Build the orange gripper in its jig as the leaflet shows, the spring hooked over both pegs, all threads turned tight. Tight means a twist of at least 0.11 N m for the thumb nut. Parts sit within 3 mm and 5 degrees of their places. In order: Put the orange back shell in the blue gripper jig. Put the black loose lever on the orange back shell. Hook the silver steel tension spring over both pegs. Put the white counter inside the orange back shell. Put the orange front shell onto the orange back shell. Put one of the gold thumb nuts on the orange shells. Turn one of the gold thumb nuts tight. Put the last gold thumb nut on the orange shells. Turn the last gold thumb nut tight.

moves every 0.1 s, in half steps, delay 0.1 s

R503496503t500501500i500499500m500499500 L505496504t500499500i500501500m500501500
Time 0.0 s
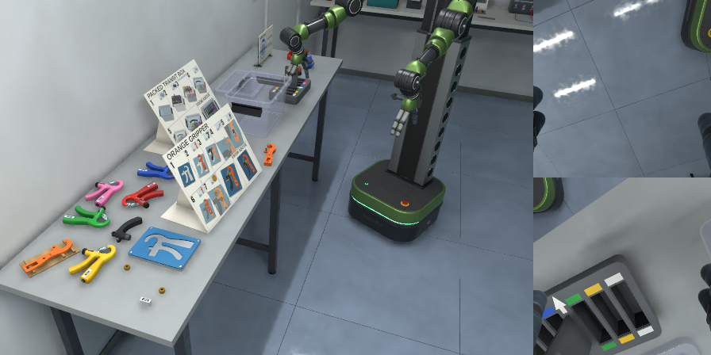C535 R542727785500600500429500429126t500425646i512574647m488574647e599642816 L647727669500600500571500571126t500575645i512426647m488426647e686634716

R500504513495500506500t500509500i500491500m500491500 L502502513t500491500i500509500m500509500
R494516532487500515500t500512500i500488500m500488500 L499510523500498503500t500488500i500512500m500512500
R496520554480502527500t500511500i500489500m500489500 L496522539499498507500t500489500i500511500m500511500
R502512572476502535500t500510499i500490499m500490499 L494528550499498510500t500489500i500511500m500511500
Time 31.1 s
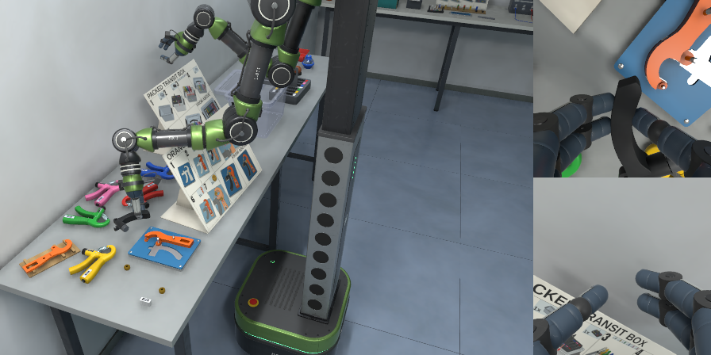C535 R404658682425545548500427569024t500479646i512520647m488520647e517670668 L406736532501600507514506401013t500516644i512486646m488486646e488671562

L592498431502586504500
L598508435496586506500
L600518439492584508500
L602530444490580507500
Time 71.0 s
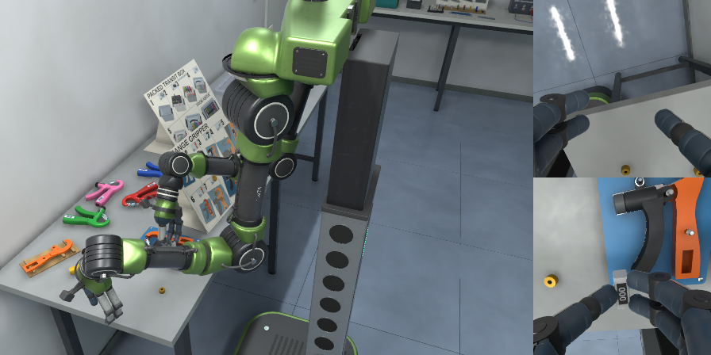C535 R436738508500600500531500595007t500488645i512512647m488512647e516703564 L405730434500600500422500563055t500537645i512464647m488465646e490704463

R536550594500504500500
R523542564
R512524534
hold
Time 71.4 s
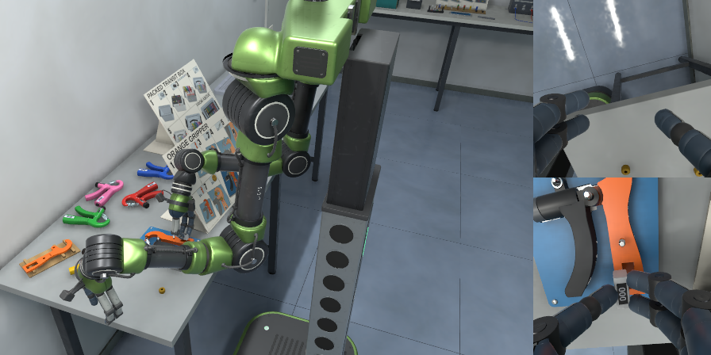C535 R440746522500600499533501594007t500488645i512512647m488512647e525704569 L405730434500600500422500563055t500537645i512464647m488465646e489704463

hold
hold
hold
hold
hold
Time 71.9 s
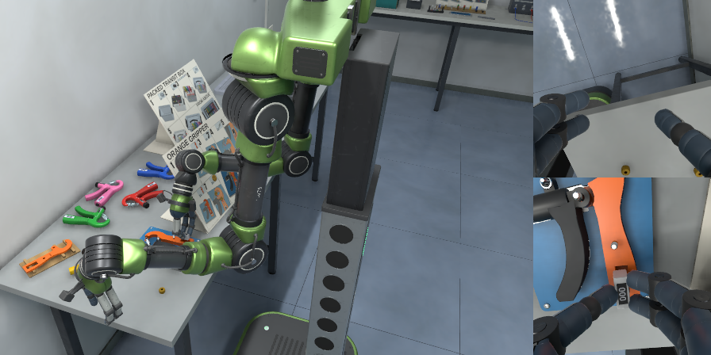C535 R440746522500600500533500594007t500488645i512512647m488512647e526704570 L405730434500600500422500563055t500537645i512464647m488465646e489704463

L503498503
hold
R503500501
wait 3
R503502501506500499500t500510496i500489495m500489495
R502506499512500497500
R502508499514500496500
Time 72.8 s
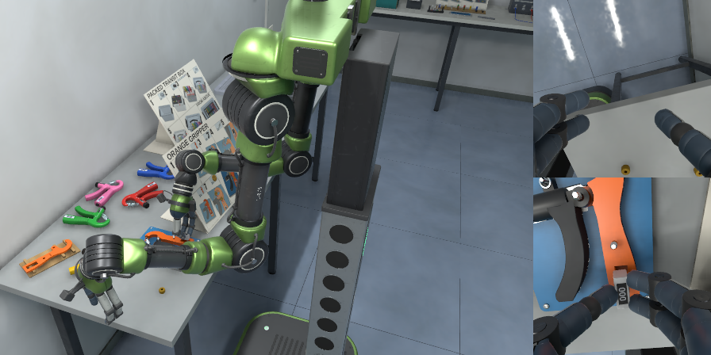C535 R441746522501600501533498594007t500488645i512512647m488512647e525704569 L405730434500600500422500563055t500537645i512464647m488465646e490704463

R502508499510500498500
R502512499506500499500
R503512501
R503512501
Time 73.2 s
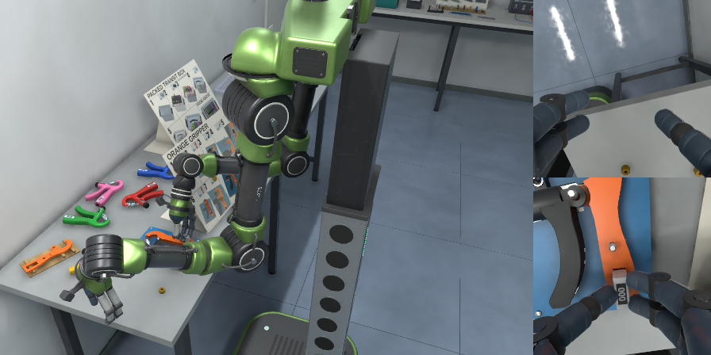C535 R440748522502600508533492594007t500488645i512511646m488511646e523704568 L405730434500600500422500563055t500537645i512464647m488465646e490704463

R503512501
hold
hold
hold
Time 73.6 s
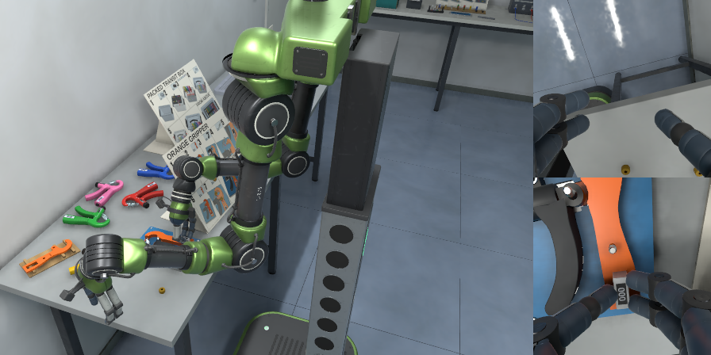C535 R440750522502600508533492594007t500488645i512511646m488511646e524704568 L405730434500600500422500563055t500537645i512464647m488465646e490704463

Rt500508497i500492497m500492497
Rt500503499i500497499m500497499
Rt500499500i500501500m500501500
Rt500498500i500502500m500502500
Rt500497500i500503500m500503500
Rt500497500
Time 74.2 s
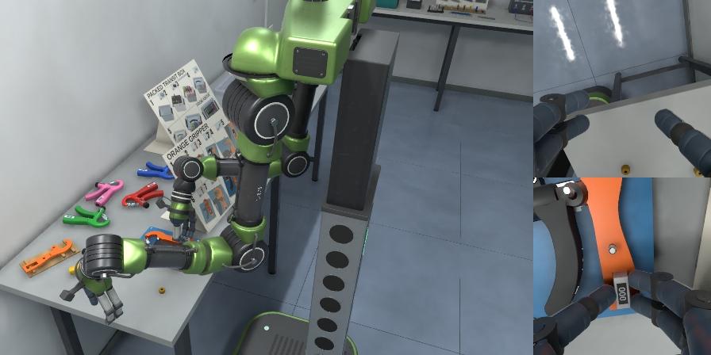C535 R440750522502600508533492594011t500486645i512514647m488514647e524704568 L405730434500600500422500563055t500537645i512464647m488465646e490704463

hold
Ri500501500m500501500
Ri500501500m500501500
Rt500499501
hold
R501494502
R501488502
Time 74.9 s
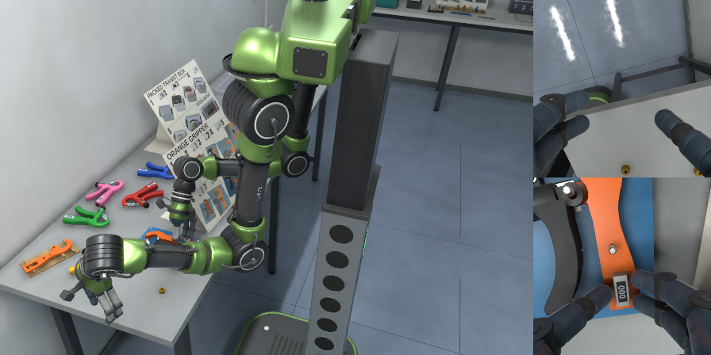C535 R440750522502600508533492594016t500483646i512516647m488516647e524704568 L405730434500600500422500563055t500537645i512464647m488465646e490704463

R503480501
R503472501
R503464501
R503462501
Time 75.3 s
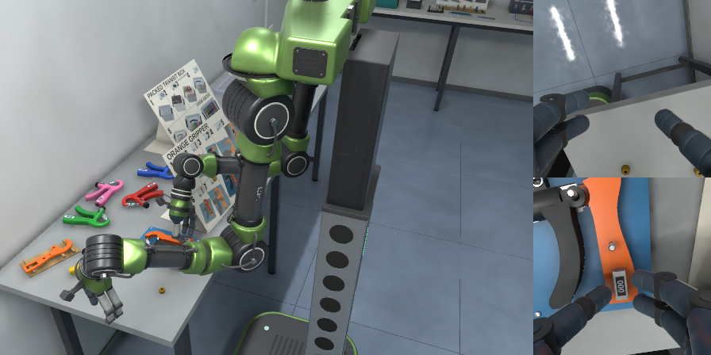C535 R440746522502600508533492594016t500483646i512516647m488516647e523704568 L405730434500600500422500563055t500537645i512464647m488465646e490704463

R503466501
R503474501
R501484502
hold
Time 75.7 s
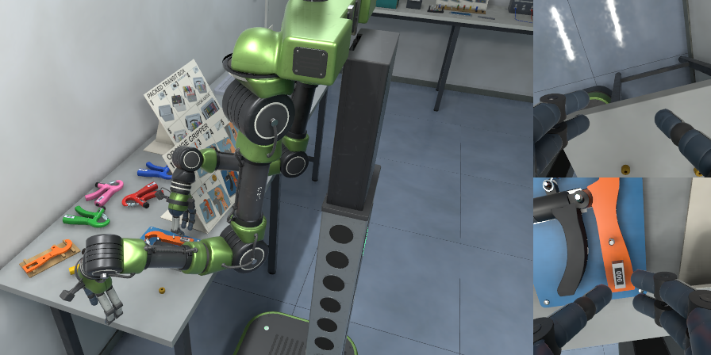C535 R440741522502600508533492594016t500483646i512516647m488516647e522704568 L405730434500600500422500563055t500537645i512464647m488465646e490704463

hold
hold
R498480501498494505500t500497500i500503500m500503500 L488498514t500496500i500504500m500504500
R491458499495486513500 L471500528t500495500i500505500m500505500
R478422500491474525500 L444504552t500495500i500505500
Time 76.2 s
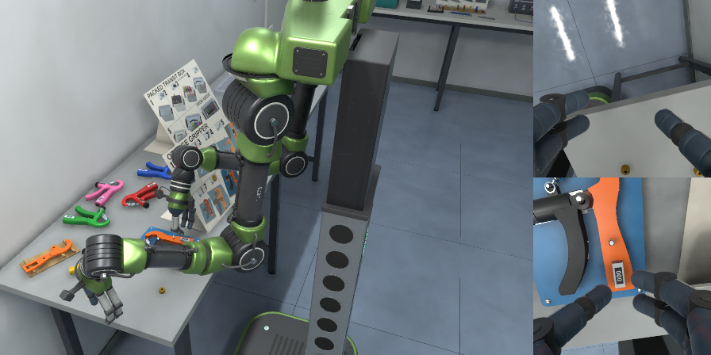C535 R440739522500600507531493595019t500481646i512517647m488517647e522704568 L404730435500600500422500563053t500535645i512465647m488466647e489704463

R470396502490466537500 L423508570501502497500m500502500
R464374502488458544500 L406510586t500493499i500506499m500505499
R462366503487456547500 L398510591t500497500i500503500m500502500
R462362503488454549500 L396510597t500501500i500501500m500501500
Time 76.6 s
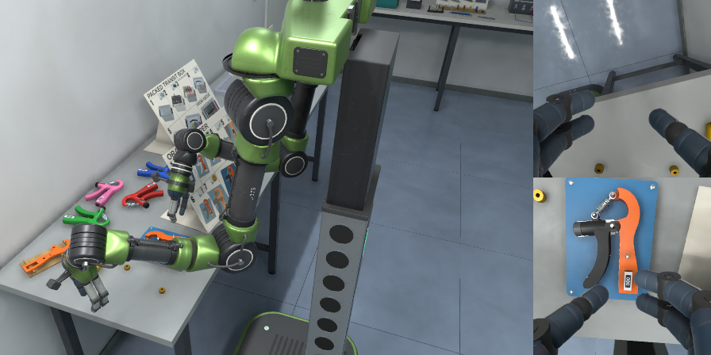C535 R434721521478597498511504599022t500480646i512519647m488519647e521704568 L390732447502600500423501564042t500529645i512471646m488471646e479702462

R464362502491454550500 L396510597i500498500
R464364502491456551500 L396510597t500502500m500499500
R467372503493460549500 L396512597
R473396503493468540500 L396512599501500502500
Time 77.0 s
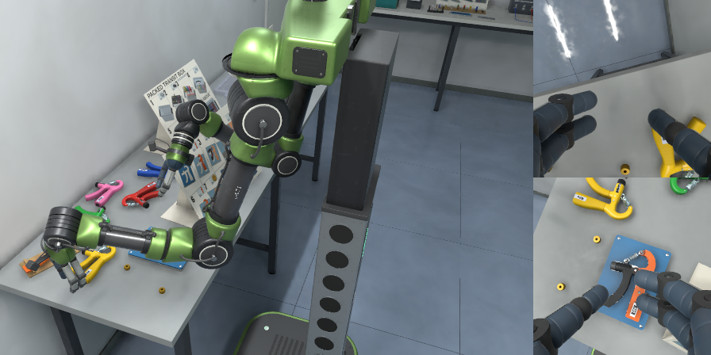C535 R426697521452586483481509598022t500480646i512519647m488519647e515703567 L371734464502600500423501564044t500531645i512470647m488471646e465698464

R480426504497478528500 L396514599500500500500
R490458502498488516500 L396518599
L398520598498498501500
R503494501499498503500 L403526594
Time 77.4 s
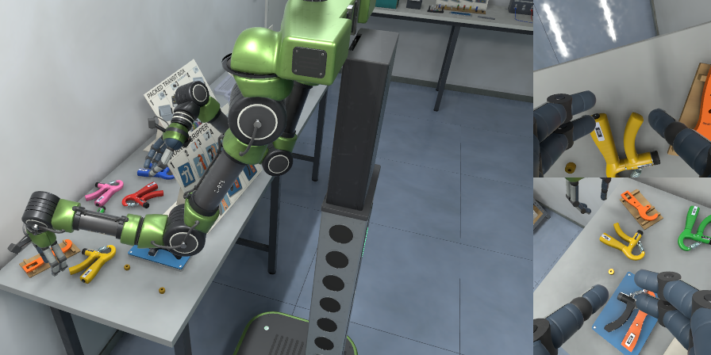C535 R422684521441577474467507594022t500480646i512519647m488519647e511702567 L352737481503600500423503564044t500531645i512470646m488470646e448690469

L413528587500498504500
L432528570
L452522551501498506500
L472512527
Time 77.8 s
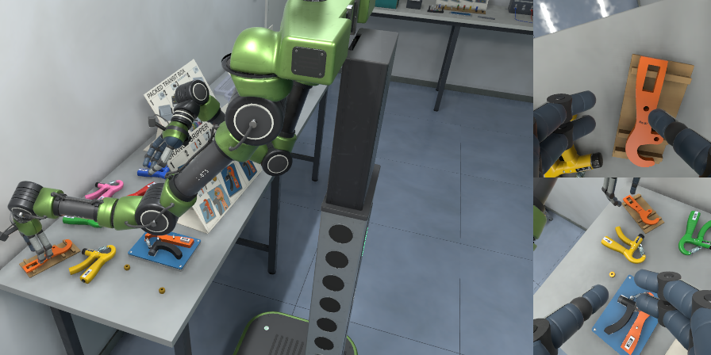C535 R422684522441576473467507594022t500480646i512519647m488519647e511702567 L337743495502600499423502563044t500531645i512470646m488470646e435680475

hold
L499498503502500504500
hold
hold
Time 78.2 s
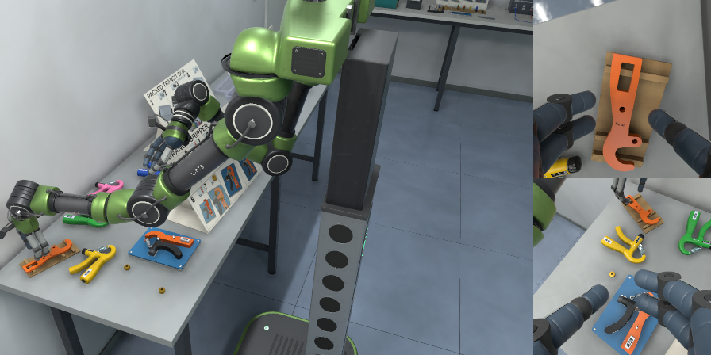C535 R422684521441576473467507594022t500480646i512519647m488519647e511702567 L334744498500600500422501563044t500531645i512470646m488470646e434679476

L502522499t500498500i500503500m500502500
L500546500t500497500
L502556499t500498500
L502546499t500496500i500503500m500503500
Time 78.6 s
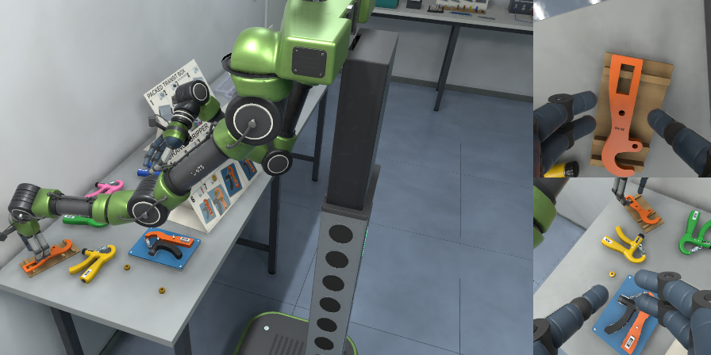C535 R422684521441576473467507594022t500480646i512519647m488519647e511702567 L334749498500600500422500563041t500529645i512472646m488471646e432678476

L504532498t500500501i500501500m500501500
L503518501
L503508501t500501500i500499500
hold
